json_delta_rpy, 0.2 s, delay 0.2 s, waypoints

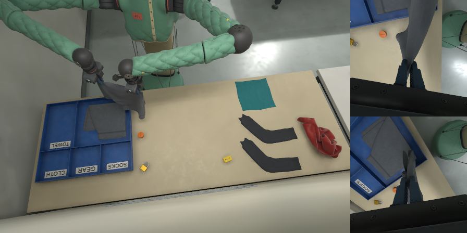R 623 -193 349, -1 0 -100, -98 20 0, 7. L 670 27 347, 0 0 -100, -98 20 0, 8. Base. Camera 1160 295 1237, -37 -5 -93, -8 100 -2

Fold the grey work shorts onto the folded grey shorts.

{"right": {"position": {"x": -3.7, "y": -4.3, "z": 2.0}, "rotation": {"roll": 0.1, "pitch": 0.0, "yaw": 0.1}, "grip": 0.04}, "left": {"position": {"x": -3.8, "y": -2.3, "z": 2.0}, "rotation": {"roll": 0.0, "pitch": -0.4, "yaw": -0.4}, "grip": 0.05}, "base": {"forward": 0.1, "left": 0.2, "turn_left": 0.1}}
